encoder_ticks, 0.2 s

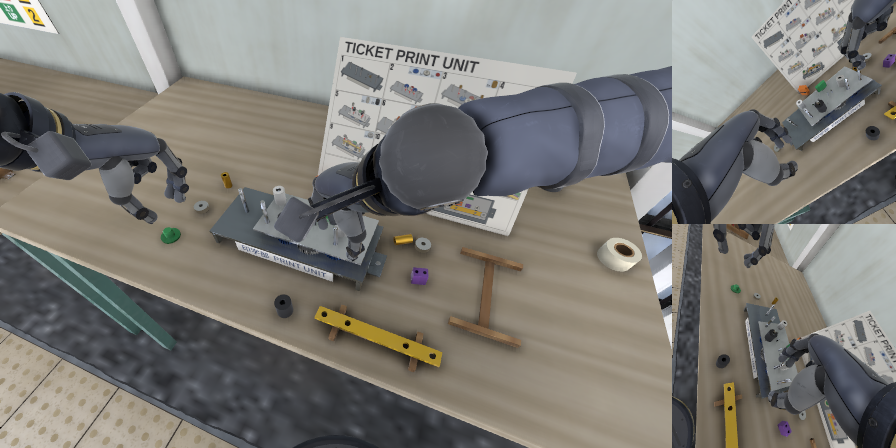R joints 104 30 -90 133 67 -77 77, 404 -13 1029, 0 0 -100, 87 50 -1, 47, tips 15 16 125, 23 78 125, 6 78 125, -10 40 66, -21 39 59. L joints 73 74 -52 133 82 -77 33, 437 224 1060, 0 0 -100, -90 44 0, 28, tips 15 -25 125, 24 -68 125, 6 -68 125, -10 -40 66, -21 -39 60. Torso joints 666. Base. Head 0 50. Camera 138 -11 1375, 64 1 -77, 0 -100 -1
3230,2395,1021,3557,2815,1170,2919,47,15,16,125,23,78,125,6,78,125,-10,40,66,-21,39,59,2879,2885,1460,3565,2977,1170,2421,28,15,-25,125,24,-68,125,6,-68,125,-10,-40,66,-21,-39,60,666,0,0,2048,2048,2617

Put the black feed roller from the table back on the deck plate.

3194,2309,994,3529,2754,1202,2924,47,15,15,125,23,78,125,6,77,125,-10,40,66,-21,39,59,2863,2943,1466,3569,2996,1200,2393,28,16,-25,125,24,-68,125,6,-68,125,-10,-40,66,-21,-39,60,665,0,0,2048,2048,2617
